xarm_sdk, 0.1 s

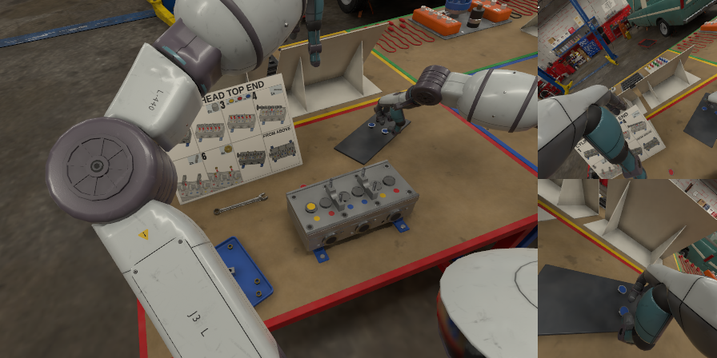R 881 -367 29, -1 -1 -100, 100 0 -1, 13, tips 24 35 133, 26 82 135, 8 54 93. L 804 -17 438, 0 0 -100, -100 0 0, 119, tips 22 14 152, 30 -130 154, 6 -130 154. Base. Camera 169 248 752, 66 -16 -73, -32 -94 -9
right.set_servo_cartesian([881.0, -367.1, 29.2, -179.6, 0.3, 90.1])
right.set_gripper_position(94)
right.move_thumb(23.9, 34.7, 133.3)
right.move_index(26.0, 82.1, 135.1)
right.move_middle(8.0, 54.4, 93.0)
left.set_servo_cartesian([804.4, -16.7, 437.8, 180.0, 0.0, -90.0])
left.set_gripper_position(850)
left.move_thumb(21.5, 13.6, 151.9)
left.move_index(29.9, -129.6, 153.6)
left.move_middle(5.8, -130.2, 154.5)
base.move(0.0, 0.0, 0.0)

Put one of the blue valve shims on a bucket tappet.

right.set_servo_cartesian([881.0, -366.9, 27.4, -179.5, 0.3, 89.9])
right.move_thumb(24.0, 34.3, 133.4)
right.move_middle(8.0, 54.4, 93.1)
left.set_servo_cartesian([804.4, -16.4, 437.8, 180.0, 0.0, -90.0])
base.move(0.0, -0.1, 0.0)
